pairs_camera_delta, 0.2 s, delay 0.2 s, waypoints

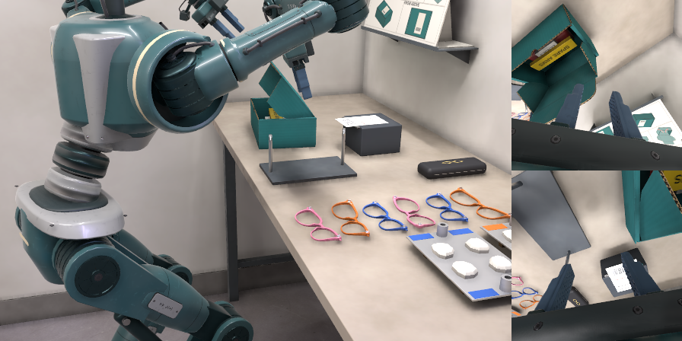R 116 -193 1360, 29 89 36, -8 -35 93, 64. L -57 -389 1598, 71 64 29, 46 -73 51, 36. Base. Camera 484, -1 -93 -36

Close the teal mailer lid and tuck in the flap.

R: position x=+58 y=+5 z=+82 rotation rx=-0.8 ry=-3.2 rz=+6.5 | L: position x=+27 y=+36 z=-104 rotation rx=+23.4 ry=+20.4 rz=+12.5 grip=-4 | base forward=+0 left=-1 turn_left=+0.0
